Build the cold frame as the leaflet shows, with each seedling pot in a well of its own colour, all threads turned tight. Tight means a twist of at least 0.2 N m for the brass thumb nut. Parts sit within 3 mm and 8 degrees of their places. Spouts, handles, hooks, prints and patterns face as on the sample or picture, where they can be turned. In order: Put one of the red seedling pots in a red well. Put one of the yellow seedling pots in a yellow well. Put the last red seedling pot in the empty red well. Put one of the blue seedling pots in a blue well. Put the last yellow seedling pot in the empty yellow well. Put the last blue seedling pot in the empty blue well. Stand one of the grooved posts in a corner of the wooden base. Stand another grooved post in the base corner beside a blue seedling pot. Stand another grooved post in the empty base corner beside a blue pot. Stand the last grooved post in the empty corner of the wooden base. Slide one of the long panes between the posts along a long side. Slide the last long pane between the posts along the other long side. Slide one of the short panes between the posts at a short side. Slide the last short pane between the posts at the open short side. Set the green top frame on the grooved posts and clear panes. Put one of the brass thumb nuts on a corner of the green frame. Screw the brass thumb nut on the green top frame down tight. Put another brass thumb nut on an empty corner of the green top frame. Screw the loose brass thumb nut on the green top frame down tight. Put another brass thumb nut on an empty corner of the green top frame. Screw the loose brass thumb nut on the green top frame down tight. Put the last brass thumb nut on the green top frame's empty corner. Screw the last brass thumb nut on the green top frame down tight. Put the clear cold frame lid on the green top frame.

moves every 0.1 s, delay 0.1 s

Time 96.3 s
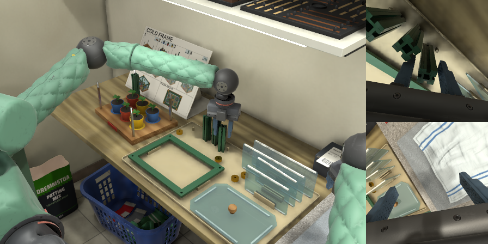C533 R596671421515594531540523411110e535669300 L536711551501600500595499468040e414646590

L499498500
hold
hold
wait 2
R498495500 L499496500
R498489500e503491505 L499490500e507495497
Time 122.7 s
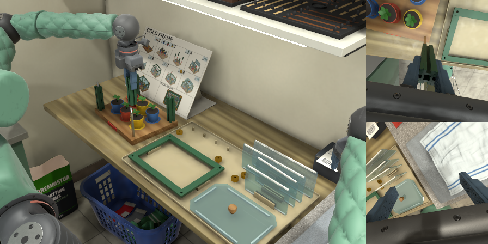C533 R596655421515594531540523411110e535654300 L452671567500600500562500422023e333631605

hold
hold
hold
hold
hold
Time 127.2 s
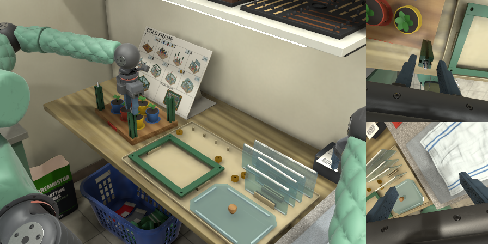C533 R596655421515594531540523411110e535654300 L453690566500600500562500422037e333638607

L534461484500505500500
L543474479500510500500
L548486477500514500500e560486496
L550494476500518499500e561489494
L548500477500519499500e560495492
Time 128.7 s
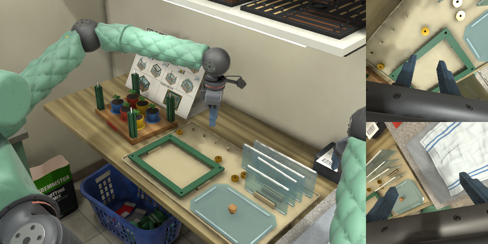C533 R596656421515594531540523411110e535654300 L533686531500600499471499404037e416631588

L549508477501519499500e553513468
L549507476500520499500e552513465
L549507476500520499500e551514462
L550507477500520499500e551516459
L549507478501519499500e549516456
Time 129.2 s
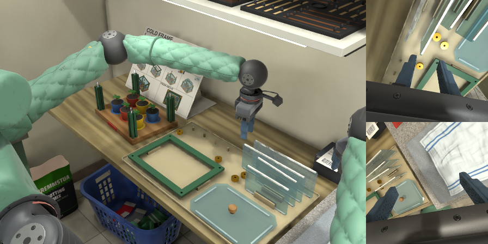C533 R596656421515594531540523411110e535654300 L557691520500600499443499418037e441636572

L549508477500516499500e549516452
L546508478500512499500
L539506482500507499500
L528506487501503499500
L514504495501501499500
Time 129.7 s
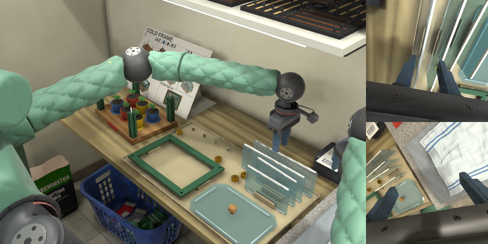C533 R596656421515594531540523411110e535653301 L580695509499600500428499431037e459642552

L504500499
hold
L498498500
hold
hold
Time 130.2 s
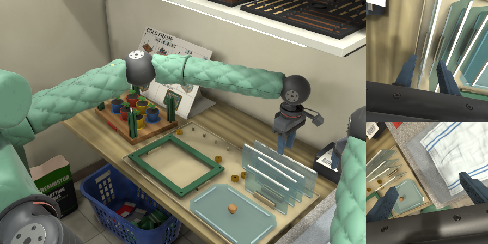C533 R596656421515594531540523411110e535653301 L582696509500600500427500431037e461643550

L500506500500500500482
L500514501e508512491
L499524501e507517493
L499528500e506520494
L498526500e508520493
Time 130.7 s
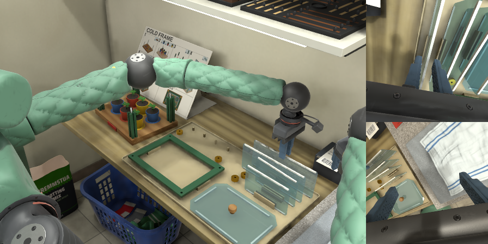C533 R596656421515594531540523411110e535654301 L582705509500600500427500431019e461647551

L499517500
R498498500 L498506500
hold
L498498500
hold
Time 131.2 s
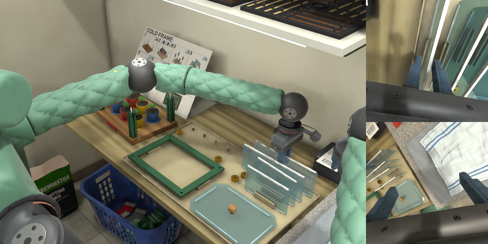C533 R596656421515594531540523411110e535653301 L582710509500600500427500431019e461649551

L499499500500500500480
hold
L498498500
hold
L498496501
L498490500
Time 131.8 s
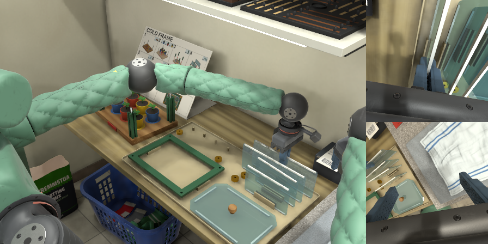C533 R596656421515594531540523411110e535653301 L582710509500600500427500431003e461649551

L499484500
L499480500
L498482500
L498488500
hold
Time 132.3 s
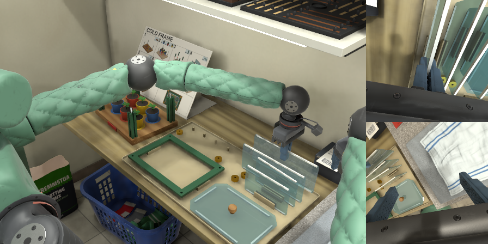C533 R596656421515594531540523411110e535653301 L582703509500600500427500431003e461646551

hold
hold
L498488500
L498476500e505492489
L498461500e504484487
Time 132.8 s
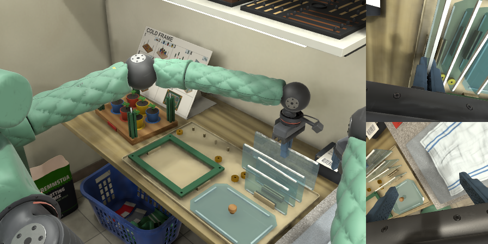C533 R596656421515594531540523411110e535653301 L582699509500600500427500431003e461644550

L498451501e505481485
L495451503e503483488
L491457508e499485494
L480471519e490491510
L469483530e480497526
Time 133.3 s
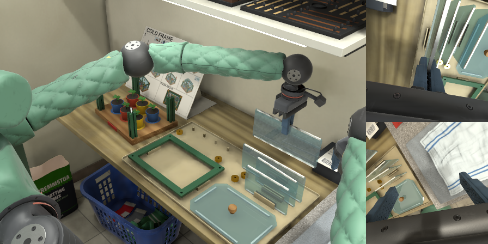C533 R596656421515594531540523411110e535653301 L578677512500600500427500431003e457632552

L461491539e473500535
L458493541e470502536
L457494540499501500500e470503535
L457495539e469502533
L458495539500501501500
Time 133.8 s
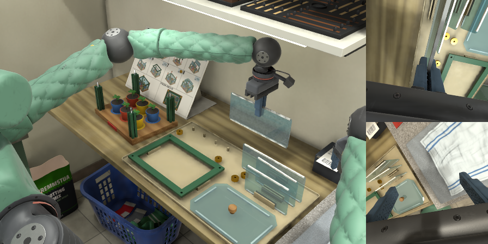C533 R596655421515594531540523411110e535653300 L558674533501600499427500432003e437631574

L458495540500501501500
L458495541500502500500e466505528
L458495540e466503525
L458494540e465502523
L458494540500501501500e464505522
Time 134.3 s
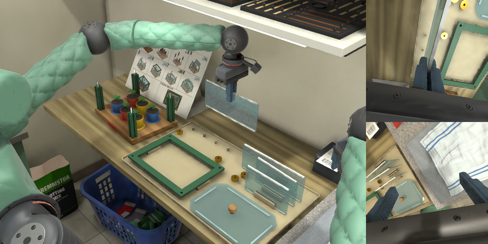C533 R596656421515594531540523411110e535654300 L536673554501600500425501433003e414631590

L459494539e465506520
L459495539500501500500e464507519
L459496539500501500500e464506517
L457495541e463506516
L458495541500501501500e464507514
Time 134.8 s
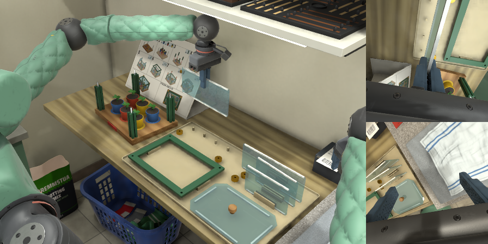C533 R596656421515594531540523411110e535654300 L512670576500600500424500435003e391633600

L458494541e463508513
L458494540500501500500e464507511
L458495539500501500500e465505509
L458495540500501500500e465506508
L459494539500501500500e467508507
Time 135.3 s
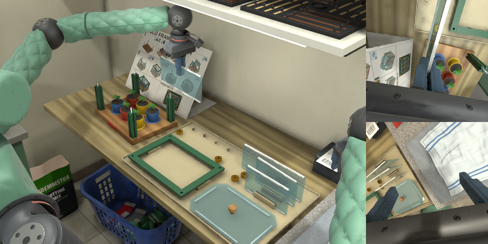C533 R596655421515594531540523411110e535654300 L493669595500600500423500436003e368635606

L458495540500501500500e466509506
L459496539e469507504
L458496540500501500500e469507503
L460498538e470507502
L469508529
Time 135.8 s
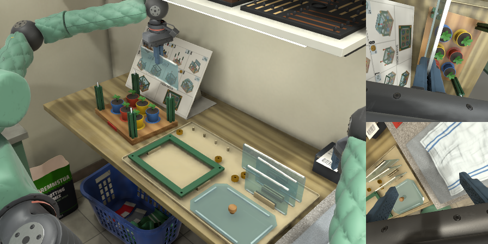C533 R596656421515594531540523411110e535654300 L472667615501600499422500438003e347639608

L480518518
L491523508
L496520503
L499510500
L498503500
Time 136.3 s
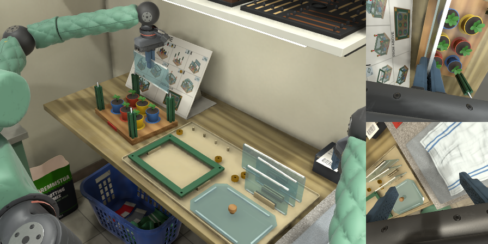C533 R596656421515594531540523411110e535654300 L467677620500600500422500438003e342644609

hold
hold
L499503500
L500507501
L499511501
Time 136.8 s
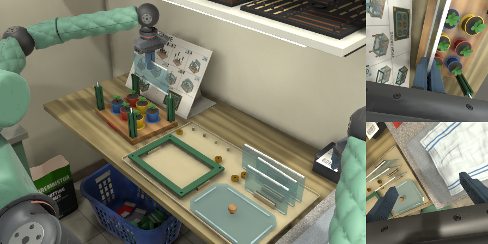C533 R596656421515594531540523411110e535654300 L467678620500600500422500438003e342644609

L499514500
L498522500e503506501
L498530500
L498533500
L498533500
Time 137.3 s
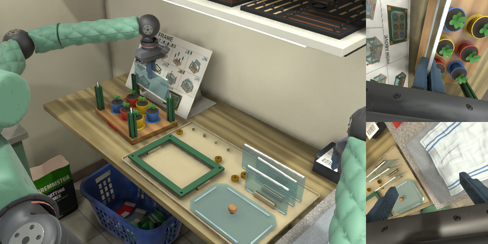C533 R596656421515594531540523411110e535654300 L467691620500600499422500438003e340649609

L499532500
L498530500
L498523500e505506501
L498513501e507504501
L499505501500500500500e508504501
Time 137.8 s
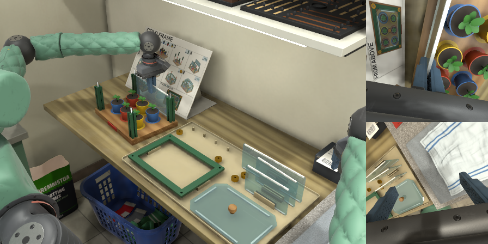C533 R596656421515594531540523411110e535654300 L467705620500600500422500438003e340653610

Le508503501
hold
L498500500
L498500500500500500517
hold
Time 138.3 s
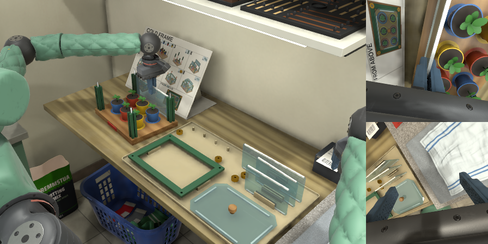C533 R596656421515594531540523411110e535653300 L467705620500600500422500438003e340654610

hold
hold
L499496500
L499488500
L499478499
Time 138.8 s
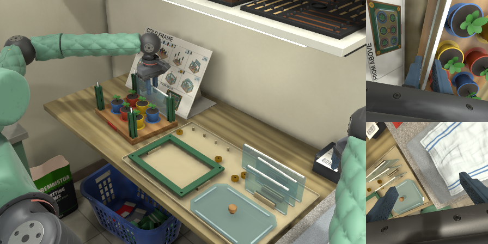C533 R596656421515594531540523411110e535653300 L467703620500600500422500438020e340653610

L501469496
L506463492e514487499
L517466480e525486499
L527473468e534485498
L533483461e540489498
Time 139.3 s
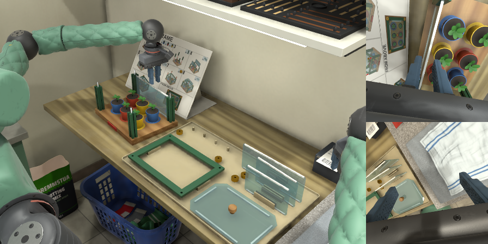C533 R596655421515594531540523411110e535654300 L474689612500600500422500438020e348646610

L535490459500499499500e543492497
L536494457e543496497
L535497458e545495495
L535498458500499500500
L536499457
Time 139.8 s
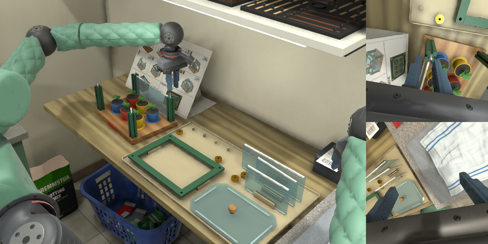C533 R596656421515594531540523411110e535654300 L493686591500600500423500437020e368642608

L536500457500499500500e549498490
L536500458500499499500e549497488
L535500459500498499500e547498487
L536500457e551499484
L536500457e551499482
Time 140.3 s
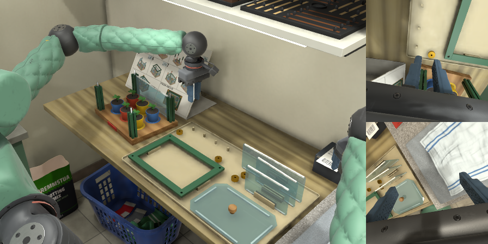C533 R596656421515594531540523411110e535654300 L514687569500600501424501435020e391640602

L536500457500499499500e550499480
L535499459e550500478
L536499457e550501476
L535500459500499499500e549501474
L536500457e550501471
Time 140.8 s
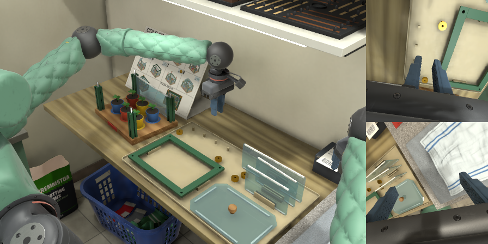C533 R596656421515594531540523411110e535653300 L534687547501600501425501434020e414638591

L536500457500499499500e549502469
L536499457e550503466
L536500457500499500500e548505464
L536501457e546505462
L535503458500499499500e544505461
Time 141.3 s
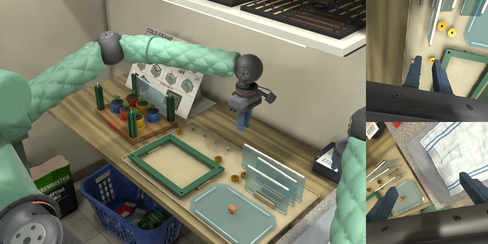C533 R596656421515594531540523411110e535654300 L554688524500600501426501433020e437637575

L534504459e544508459
L533508461500499499500e542510458
L530511464e537512460
L521513475
L510513486
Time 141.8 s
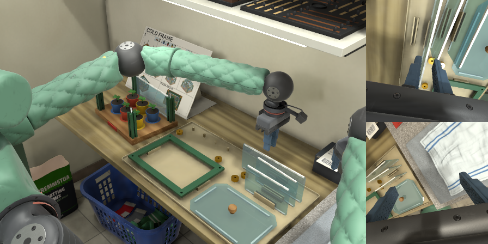C533 R596656421515594531540523411110e535654301 L571694505501600501427501432020e454640558

L502508496
L499501499
hold
hold
hold
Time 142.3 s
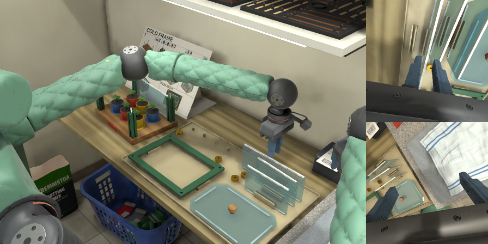C533 R596655421515594531540523411110e535654301 L572696504501600501427501432020e455641557

hold
L499507501501500500494
L500515502
L500524501
L499528501e507518495
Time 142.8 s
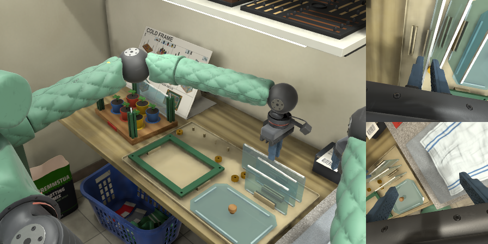C533 R596656421515594531540523411110e535654301 L572702504501600502427502432014e456645557

L498525501
L499515501
L498507500
hold
hold
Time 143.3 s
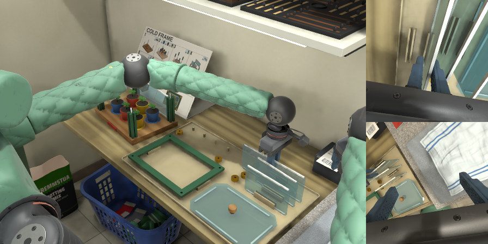C533 R596656421515594531540523411110e535654301 L572710504501600502427502432014e456648558

hold
hold
L499499500500500499486
hold
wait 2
L498497500
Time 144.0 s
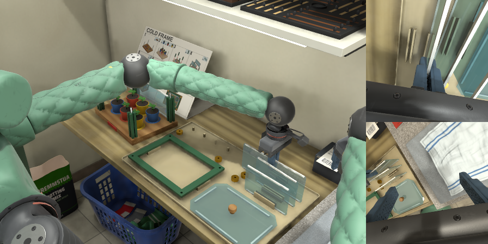C533 R596656421515594531540523411110e535654301 L572711504502600502427503432003e456649558

L499490500
L499483500
L498480500
L498482500
L498488500
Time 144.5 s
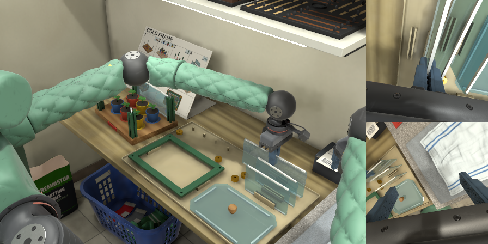C533 R596656421515594531540523411110e535654301 L572704504502600502427503432003e456646558

L499494500
hold
hold
L498489500e507496491
L498477500
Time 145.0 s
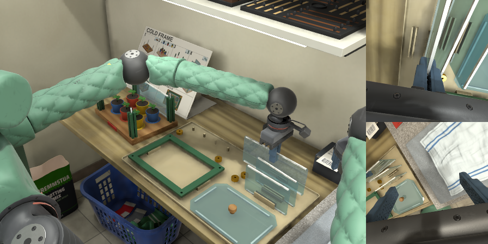C533 R596656421515594531540523411110e535654301 L573700505502600502427503432003e456644558

L498462500
L498453500
L496451502e503481489
L491458505e500483494
L479470513e490490509
